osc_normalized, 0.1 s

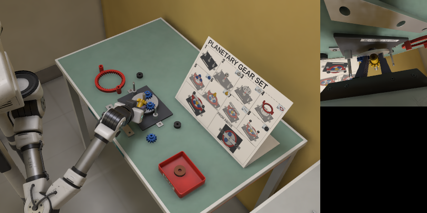R 628 -85 913, 63 54 -56, -65 76 0, 30. Base. Camera 311 -909 1932, 29 59 -76, 90 -44 0

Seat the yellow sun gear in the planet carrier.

[0.003, 0.002, -0.002, 0.000, 0.000, 0.000, 1.00, 0.000, 0.000, 0.000]
